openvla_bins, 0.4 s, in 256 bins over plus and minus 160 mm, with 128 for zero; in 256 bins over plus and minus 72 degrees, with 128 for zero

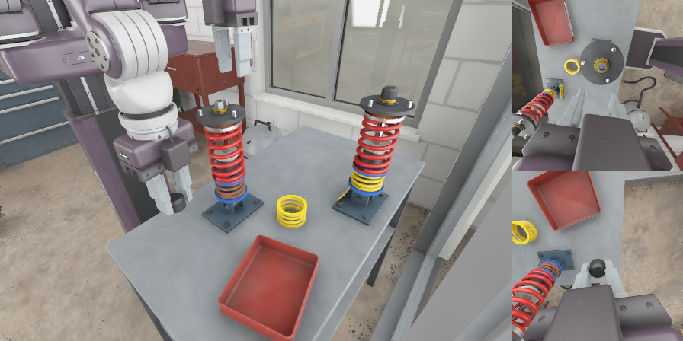R -132 45 405, 3 81 58, -59 49 -64, 29. L -44 -207 503, 4 82 57, -70 -39 60, 46. Base. Camera 479, -4 -82 -57

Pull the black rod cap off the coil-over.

122 201 144 129 134 132 52 110 149 117 129 151 144 124 128 128 128
